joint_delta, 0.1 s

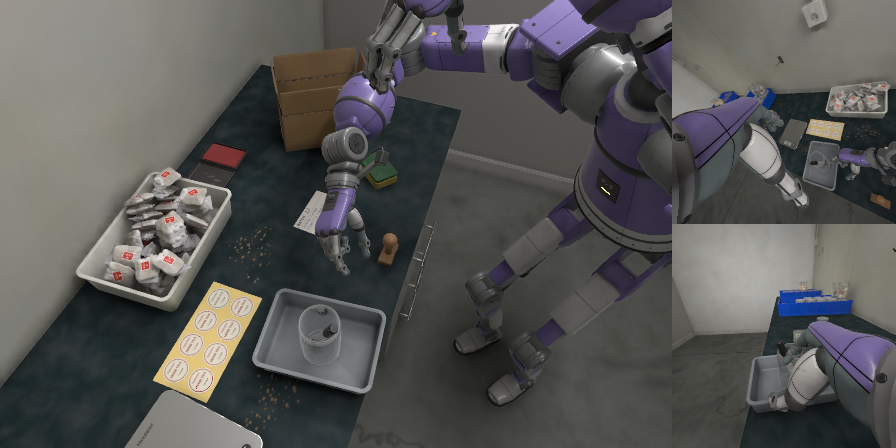R joints 91 59 -79 101 115 -25 -3, 533 -101 153, -10 65 -76, 88 41 23, 31, tips 15 15 124, 15 78 125, 7 43 74, -10 40 66. L joints 160 1 -73 62 -94 107 -119, 479 -73 587, 0 0 -100, -100 0 0, 96, tips 15 12 123, 21 -106 124, 4 -106 125, -13 -107 122. Torso joints 402. Camera 767 318 901, -26 -55 -80, -90 43 -1

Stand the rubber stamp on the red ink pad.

R511579452608370560541499t500500500i500500500m500500499r500500500 L499501500502500499501500 T501
